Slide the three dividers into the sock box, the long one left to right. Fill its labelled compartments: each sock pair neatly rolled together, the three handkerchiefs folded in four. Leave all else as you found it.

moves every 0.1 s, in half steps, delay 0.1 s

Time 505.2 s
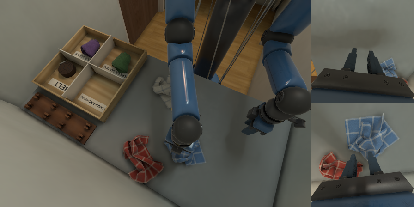C568 R515655271497600494592500461032e515595355 L583652286495600491446490416032e610614364

R499502522503474499500 L467500474502516497500
R497502521503474499497 L468502475502516497497
R497502521503474499500 L468502475503516499500
R499502522502472501500 L468504475503516499500
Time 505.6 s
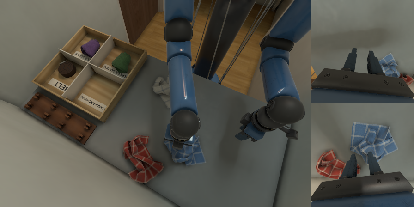C568 R514656276499600495598500481030e515598359 L576652280496600494436493423032e607614356

R500502521502472501500 L469504478501516498500
R500502521503474499500 L471504479501516498500
R499502518503474499500 L471504479503516499500
R499504518503474499500 L472506477504516498500
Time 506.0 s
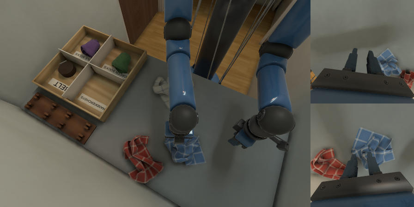C568 R514656281500600496600500502029e514600363 L569654275497600496427495432029e604613348

R499504518503474499500 L474506478502516497500
R500502516502474501497 L473506480501516498497
R500504516502474501500 L473508482501516498497
R500504516503474499500 L475508483501516498500
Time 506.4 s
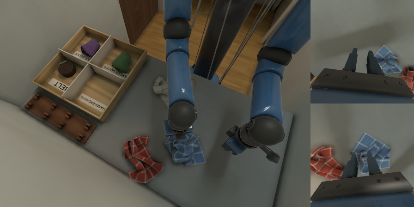C568 R514657284500600498598500522029e514602365 L563655271499600498419498441029e600612342

R499504513503474499500 L475506483503516499500
R500504512502474501500 L476506482503516499500
R500506512502476501500 L476508482501514498500
R500506512502478501500 L475510483500512500500
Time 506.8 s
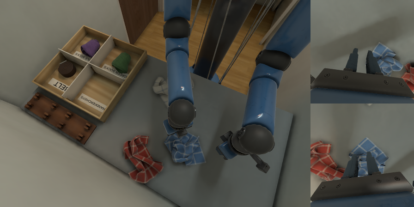C568 R514658287500600500591500540026e514603367 L558657267500600500413500451026e596610336

R499508513500478500500 L473510482500512500500
R500510512500478500500 L473512482500512500500
R500510512500478500500 L473512482500514500500
R500512512500480500500 L473514482499514502500
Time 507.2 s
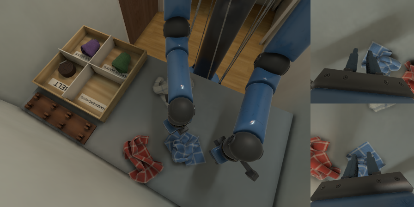C568 R514660290500600500583500555026e514604370 L552660263500600500408500460026e592608331

R501514510500480500500 L473514482499512502500
R501516510500478500500 L475516483500512500500
R500516507500478500500 L478516485500514500500
R500516507500480500500 L480516486499514502500
